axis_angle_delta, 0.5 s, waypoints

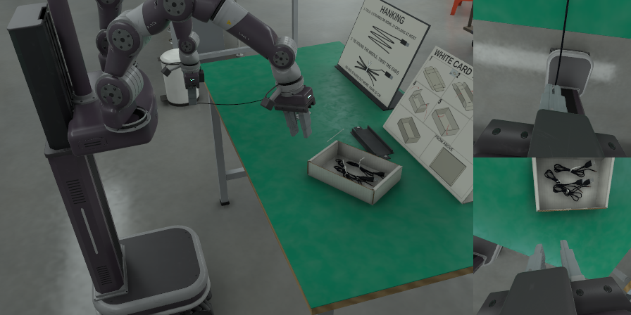R 502 -394 189, 18 -7 -98, 63 -76 17, 29. L 286 134 63, -6 4 -100, -8 -100 -4, 2. Base. Camera 119 -1386 838, 17 81 -56, 97 -25 -7

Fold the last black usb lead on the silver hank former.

right position: 0.0 0.0 0.0; rotation: -0.84 0.52 -0.16 0.4
left position: 3.2 -18.5 2.4; rotation: -0.06 -0.15 0.99 28.4; gripper: 0.0
base: 0.0 0.0 0.0
